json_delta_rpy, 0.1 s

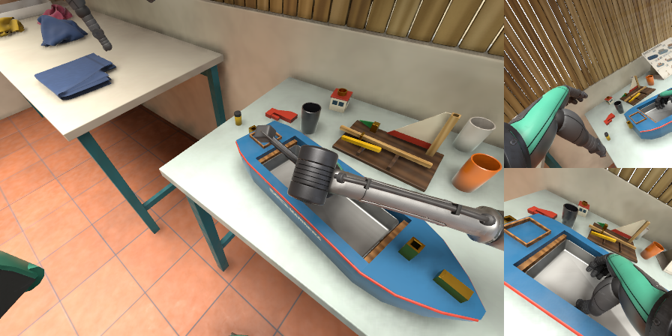R 475 29 45, 12 21 -97, 88 -47 1, 60, tips 14 12 124, 21 89 125, 4 84 125, -12 85 122, -28 84 109. L 533 400 341, 21 -51 -83, -69 53 -49, 96, tips 15 12 123, 21 -106 124, 4 -106 125, -13 -107 122, -28 -104 102. Base. Head 18 40. Camera 147 27 466, 62 24 -75, 31 -95 -5

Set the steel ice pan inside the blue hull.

{"right": {"position": {"x": 0.3, "y": -0.1, "z": -0.5}, "grip": 0.53, "thumb": {"thumb_x": 0.2, "thumb_y": 9.3, "thumb_z": -1.6}, "middle": {"middle_x": 0.2, "middle_y": -1.7, "middle_z": -0.6}, "ring": {"ring_x": 0.0, "ring_y": -2.1, "ring_z": 0.1}}}
